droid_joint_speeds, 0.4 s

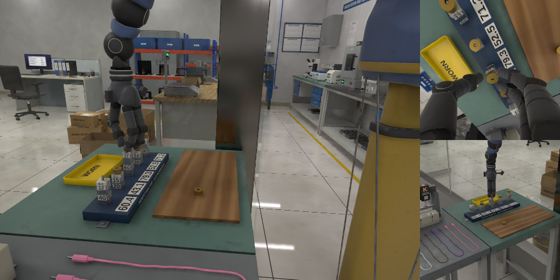R joints 8 114 -116 91 17 22 41, -112 -988 129, 0 0 -100, 70 71 0, 27, tips 0 -25 176, 15 24 178, -15 24 178. Torso joints 904. Base. Camera 629 -837 373, -94 12 -31, 12 99 3

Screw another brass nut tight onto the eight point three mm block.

[-0.45, -0.08, 0.18, -0.01, 0.31, -0.05, -1.79, 0.83, 0.000, 0.000, 0.000, 0.000, 0.000, 0.000, 0.000, 0.000, 0.000, 0.000, 0.000, 0.000, 0.000]
